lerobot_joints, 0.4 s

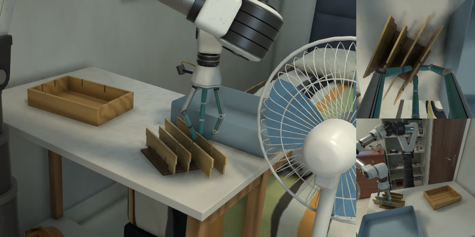R joints 26 67 -43 98 -114 79 -116, 421 -378 65, 0 0 -100, 77 -63 0, 24, tips 0 -19 199, 16 9 200, -16 9 200. Torso joints 474. Camera -721 -772 606, 86 35 -38, 40 -91 7
{"j1.pos": 26.3, "j2.pos": 66.8, "j3.pos": -43.3, "j4.pos": 98.3, "j5.pos": -113.5, "j6.pos": 78.9, "j7.pos": -116.4, "grip.pos": 14, "thumb_x.pos": 0.0, "thumb_y.pos": -18.9, "thumb_z.pos": 199.4, "index_x.pos": 15.8, "index_y.pos": 9.0, "index_z.pos": 199.6, "middle_x.pos": -15.8, "middle_y.pos": 9.0, "middle_z.pos": 199.6, "t1.pos": 473.6}

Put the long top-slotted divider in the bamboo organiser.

{"j1.pos": 25.9, "j2.pos": 66.4, "j3.pos": -43.7, "j4.pos": 97.5, "j5.pos": -114.0, "j6.pos": 78.0, "j7.pos": -116.7, "grip.pos": 14, "thumb_x.pos": 0.0, "thumb_y.pos": -19.1, "thumb_z.pos": 199.7, "index_x.pos": 16.2, "index_y.pos": 9.1, "index_z.pos": 199.7, "middle_x.pos": -16.1, "middle_y.pos": 9.1, "middle_z.pos": 199.7, "t1.pos": 473.6}
